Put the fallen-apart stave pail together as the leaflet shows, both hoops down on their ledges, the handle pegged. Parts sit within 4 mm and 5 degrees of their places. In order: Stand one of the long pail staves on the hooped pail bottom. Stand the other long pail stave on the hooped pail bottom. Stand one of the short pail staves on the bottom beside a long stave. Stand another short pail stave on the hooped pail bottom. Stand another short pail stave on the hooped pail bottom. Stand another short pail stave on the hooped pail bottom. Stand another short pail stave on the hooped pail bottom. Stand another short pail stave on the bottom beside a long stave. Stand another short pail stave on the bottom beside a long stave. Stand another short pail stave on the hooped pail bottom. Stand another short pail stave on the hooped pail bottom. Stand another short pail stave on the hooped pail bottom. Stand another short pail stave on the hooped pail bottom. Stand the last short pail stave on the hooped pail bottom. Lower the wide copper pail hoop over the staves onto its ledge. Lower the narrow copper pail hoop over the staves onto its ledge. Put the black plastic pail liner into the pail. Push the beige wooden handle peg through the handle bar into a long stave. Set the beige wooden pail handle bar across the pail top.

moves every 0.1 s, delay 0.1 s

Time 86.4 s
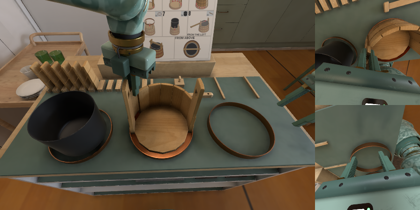C552 R595582305466594499503500400060e638536238 L482569316493600496591505459009e421498290

L501503499
L500505499
L500507499
L500509500
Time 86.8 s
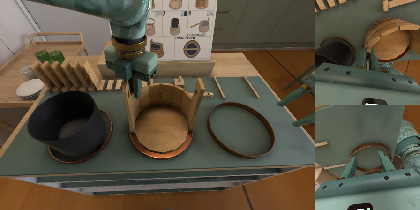C552 R595582305466594499503500400060e638536238 L483571315493600496591505459009e422499291

L500510500
L500508500
L499505499
hold
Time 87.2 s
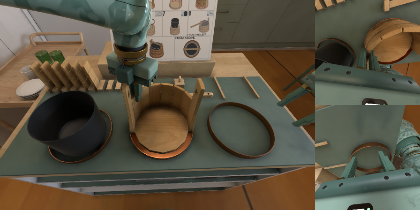C552 R595582305466594499503500400060e638536237 L483575315493600496591505459009e422501292

L500501499
hold
hold
L500499500500500500515
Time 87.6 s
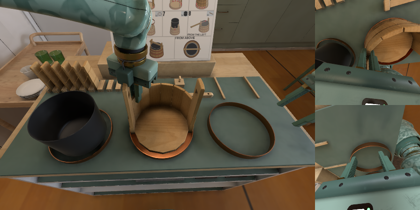C552 R595582305466594499503500400060e638536238 L483576315493600496591505459009e422501292

hold
hold
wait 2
L500495499
L500489499
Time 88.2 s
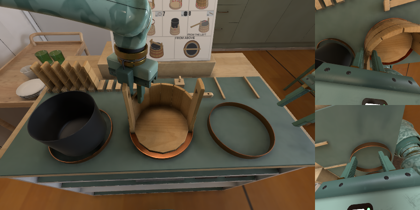C552 R595582305466594499503500400060e638536238 L483576315493600496591505459024e422501292

L499482499
L499477500
L496475503
L490477508
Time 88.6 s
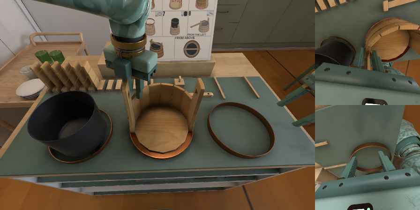C552 R595582305466594499503500400060e638536238 L483569315493600496591505459024e421498290

L476485517501499500500
L463491527503496499500
L456496533506492498500
L453498536509488498500
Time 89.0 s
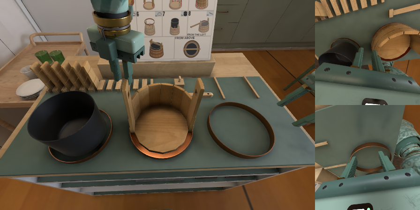C552 R595582305466594499503500400060e638536238 L474562322494600498592505461024e415497287

L452499538510486497500
L451499539510485496500
L451501538510485496500
L452503537511486496500
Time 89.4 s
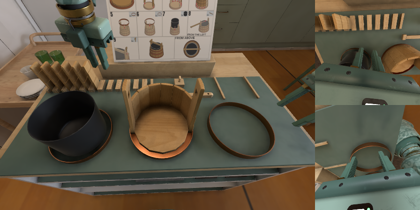C552 R595582305466594499503500400060e638536238 L454561338499600510598503480024e402502284

L458505533510488495500
L465507527508489496500
L479511517506492497500
L491514508504494498500
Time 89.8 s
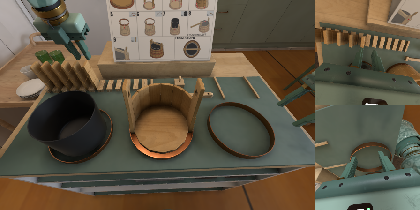C552 R595582305466594499503500400060e638536237 L436564352502597522600498498024e393508281

L498510503503497499500
hold
hold
hold
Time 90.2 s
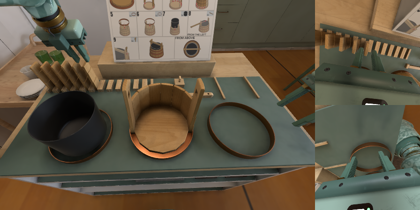C552 R595582305466594499503500400060e638536238 L434568355503596526600496503024e391511281

L500505499
L499512499
L499518500
L500518500
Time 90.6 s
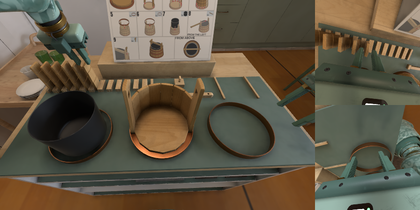C552 R595582305466594499503500400060e638536238 L434571355503596527600496503024e390512281

L500513499
L500506499
L500502499
hold
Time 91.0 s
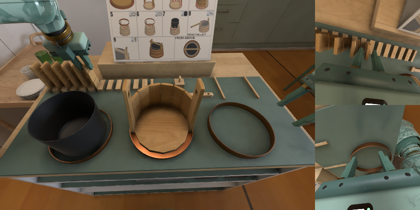C552 R595582305466594499503500400060e638536238 L434576355503596527600496503024e390515282

hold
L500499499500501500476
hold
hold
hold
